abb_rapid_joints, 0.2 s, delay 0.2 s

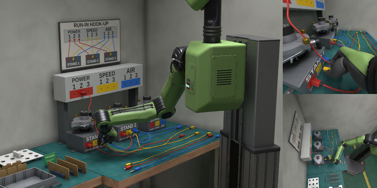R joints -3 43 90 -103 158, 343 -573 47, 31 -45 -84, -86 -51 -5, 1, tips 15 36 124, 16 59 126, 7 45 62, -10 43 55. Torso joints 714. Base. Camera 756 1454 733, -28 -94 -21, -96 29 -1
MoveAbsJ [-3.3,42.9,89.9,-103.2,157.5], vmax, fine, tool0;
g_MoveTo 1.0;
Set_thumb [15.3,36.1,124.3];
Set_index [16.0,58.8,125.8];
Set_middle [6.8,45.4,62.0];
Set_ring [-10.0,42.9,55.5];
Set_torso [713.5];
Set_base [0.0,0.0,0.0];

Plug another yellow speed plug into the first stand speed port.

MoveAbsJ [-3.0,43.0,89.3,-103.0,157.2], vmax, fine, tool0;
g_MoveTo 0.0;
Set_thumb [16.5,49.6,120.0];
Set_index [17.9,44.9,121.0];
Set_middle [6.8,45.4,63.0];
Set_ring [-9.9,42.8,55.6];
